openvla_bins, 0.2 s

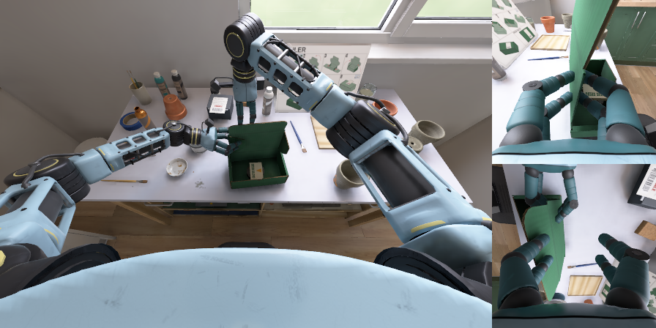R -4 -170 545, -1 44 90, -12 -89 43, 68, tips 19 -42 131, 19 43 131, -19 43 131, -19 -42 131. L -35 -81 623, 95 10 30, 7 86 -50, 3, tips 18 14 129, 19 -5 127, -19 -8 128, -19 9 129. Base. Head 1 60. Camera 1394, 0 -50 -86

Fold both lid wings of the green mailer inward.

129 139 125 128 127 127 159 128 128 128 128 128 128 128 128 128 128 128 128 128 128 128 128 128 128 0 128 124 126 128 132 125 128 133 124 128 123 124 128 128 128 128 128
